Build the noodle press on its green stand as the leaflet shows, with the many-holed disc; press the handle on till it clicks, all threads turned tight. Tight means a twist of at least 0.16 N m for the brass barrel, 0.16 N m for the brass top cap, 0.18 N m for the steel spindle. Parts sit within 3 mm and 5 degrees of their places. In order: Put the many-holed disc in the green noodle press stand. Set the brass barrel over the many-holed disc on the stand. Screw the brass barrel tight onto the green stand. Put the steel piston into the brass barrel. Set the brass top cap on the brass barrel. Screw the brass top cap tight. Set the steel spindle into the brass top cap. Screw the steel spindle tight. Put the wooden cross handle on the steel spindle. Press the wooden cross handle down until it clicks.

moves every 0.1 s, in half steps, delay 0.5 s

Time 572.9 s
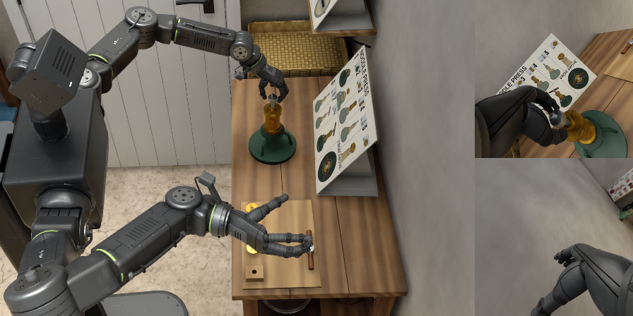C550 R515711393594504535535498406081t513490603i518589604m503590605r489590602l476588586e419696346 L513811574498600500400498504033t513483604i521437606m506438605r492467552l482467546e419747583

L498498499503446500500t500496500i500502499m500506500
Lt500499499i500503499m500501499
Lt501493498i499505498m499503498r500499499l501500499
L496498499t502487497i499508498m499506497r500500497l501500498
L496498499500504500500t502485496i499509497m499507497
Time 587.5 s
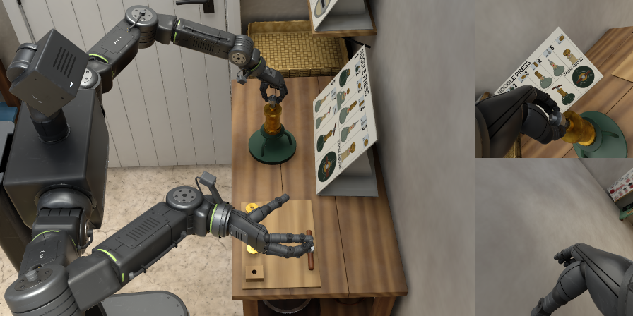C550 R516712393594504535535498406081t513490603i518589604m503590605r489590602l476588586e419696346 L514812574498600501406498534021t514478604i520443605m505444605r492466550l482467545e421748582

Lt500501500i499498500m500498500
L496498499502488501500t499501500i500497500m500497500
L496498499502442501500t499502500i500497500m500497500
L497498500502402501500t499505500i500496500m500496500r500500502l500500501
L497498498500380500500t499504500l501501502e415466550
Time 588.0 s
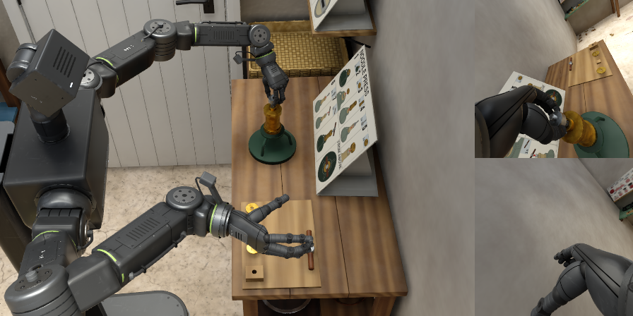C550 R516712393594504535535498406081t513490603i518589604m503590605r489590602l476588586e419696346 L514812574500600500449500586023t514479605i520443605m505444605r492466549l482466544e436753574

L497496498498378496500l501501502
L496496495498382496500r500500502l501501502
L497496493498386496500
L500498493498384496500r500500502l500500502
L501498496500376497500r500500502
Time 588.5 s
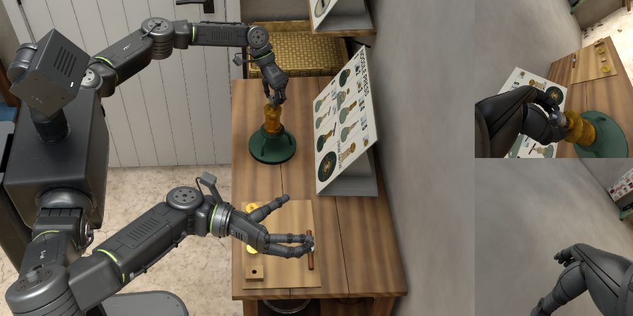C550 R516712393594504535535498406081t513490603i518589604m503590605r489590602l476588586e419696346 L514812575498600502424498565031t513483605i520439605m505439605r492466550l482467545e426750580

L501496498501366496500t500494500i500505500m500506500r500500503l500499502
L500496500502362497500
L500494500502384497500i500505500
L498496499503428500500t500495500i500506500m500501500
Lt500501500i500506500
